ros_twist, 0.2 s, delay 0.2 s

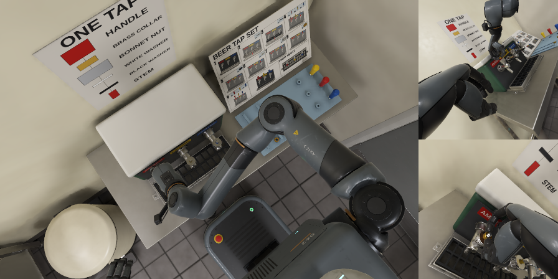R 477 102 991, 4 1 -100, 100 -9 4, 4, tips 17 31 107, 25 58 109, 6 45 63, -14 43 57. L 330 371 976, 37 -39 -84, -61 59 -54, 22, tips 17 -27 123, 25 -66 124, 6 -66 125, -14 -66 121. Base. Camera 316 44 2107, 15 -13 -98, -65 -76 0

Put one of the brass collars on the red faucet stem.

right_twist: {linear: {x: 0.000, y: 0.000, z: 0.000}, angular: {x: 0.00, y: 0.00, z: 0.00}}
right_gripper: {position: 0.006}
right_thumb: {thumb_x: 0.000, thumb_y: -0.015, thumb_z: 0.001}
right_index: {index_x: 0.000, index_y: 0.016, index_z: 0.001}
right_middle: {middle_x: 0.000, middle_y: 0.000, middle_z: 0.000}
right_ring: {ring_x: 0.000, ring_y: 0.000, ring_z: 0.000}
left_twist: {linear: {x: 0.000, y: 0.000, z: 0.000}, angular: {x: 0.00, y: 0.00, z: 0.00}}
left_gripper: {position: 0.022}
left_thumb: {thumb_x: 0.000, thumb_y: 0.000, thumb_z: 0.000}
left_index: {index_x: 0.000, index_y: 0.000, index_z: 0.000}
left_middle: {middle_x: 0.000, middle_y: 0.000, middle_z: 0.000}
left_ring: {ring_x: 0.000, ring_y: 0.000, ring_z: 0.000}
cmd_vel: {linear: {x: 0.000, y: 0.000}, angular: {z: 0.00}}
